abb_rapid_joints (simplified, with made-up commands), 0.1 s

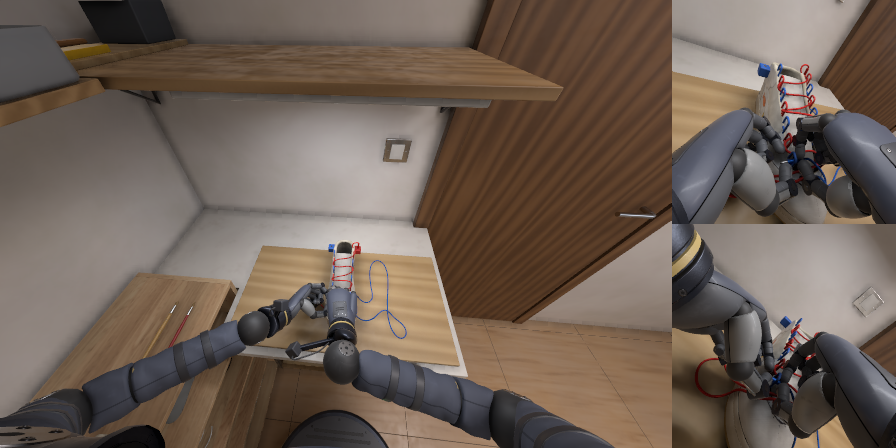R joints 21 16 -77 109 -38 -81 71, 434 28 943, 46 -3 -89, 88 13 45, 0, tips 18 37 106, 20 52 108, 7 45 63, -10 43 55, -22 42 50. L joints 9 44 -53 109 8 -14 100, 432 46 938, 5 -86 -50, -100 -7 2, 5, tips 17 -33 106, 18 -61 108, 6 -44 74, -10 -40 66, -21 -39 60. Torso joints 845. Base. Camera 131 7 1560, 71 6 -70, 8 -100 0
T_ROB_R: MoveAbsJ [21.0,16.2,-76.8,109.4,-37.8,-81.0,71.1], v10, fine, tool0;
T_ROB_R: g_MoveTo 0.0;
T_ROB_R: Set_thumb [18.1,37.1,106.2];
T_ROB_R: Set_index [19.7,52.3,108.2];
T_ROB_R: Set_middle [6.7,45.4,62.9];
T_ROB_R: Set_ring [-10.3,42.8,55.4];
T_ROB_R: Set_little [-22.2,41.9,50.5];
T_ROB_L: MoveAbsJ [9.4,44.1,-53.3,109.0,7.9,-14.4,99.5], v10, fine, tool0;
T_ROB_L: g_MoveTo 4.8;
T_ROB_L: Set_thumb [17.2,-32.6,106.2];
T_ROB_L: Set_index [18.0,-61.0,107.5];
T_ROB_L: Set_middle [5.8,-43.8,73.7];
T_ROB_L: Set_ring [-9.6,-40.5,65.9];
T_ROB_L: Set_little [-21.4,-38.8,59.9];
Set_torso [845.0];
Set_base [0.0,0.0,0.0];

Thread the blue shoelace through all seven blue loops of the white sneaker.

T_ROB_R: MoveAbsJ [21.1,16.1,-76.7,109.1,-37.8,-80.8,71.2], v20, fine, tool0;
T_ROB_R: Set_thumb [18.3,42.5,103.4];
T_ROB_R: Set_index [20.3,47.5,104.5];
T_ROB_R: Set_middle [6.7,45.0,62.9];
T_ROB_R: Set_ring [-10.7,42.3,56.1];
T_ROB_R: Set_little [-21.7,41.9,50.3];
T_ROB_L: MoveAbsJ [9.5,44.0,-53.5,108.9,8.0,-14.5,99.5], v10, fine, tool0;
T_ROB_L: g_MoveTo 0.0;
T_ROB_L: Set_thumb [17.2,-37.1,106.3];
T_ROB_L: Set_index [18.0,-57.0,108.5];
T_ROB_L: Set_middle [5.8,-43.9,73.6];
T_ROB_L: Set_ring [-9.7,-40.5,65.6];
T_ROB_L: Set_little [-21.1,-38.9,60.0];
